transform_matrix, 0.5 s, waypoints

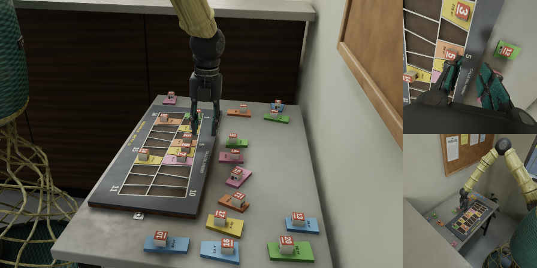R 678 -263 86, -1 0 -100, 93 -36 -1, 40. Base. Camera 457 -1090 541, 22 84 -49, 97 -24 1
matrix: 0.358 0.934 -0.010 0.678 0.934 -0.358 0.000 -0.263 -0.004 -0.009 -1.000 0.086; gripper: 0.040
base: 0.000 0.000 0.000

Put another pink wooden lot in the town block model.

matrix: 0.321 0.947 -0.007 0.753 0.947 -0.321 0.000 -0.320 -0.002 -0.006 -1.000 0.077
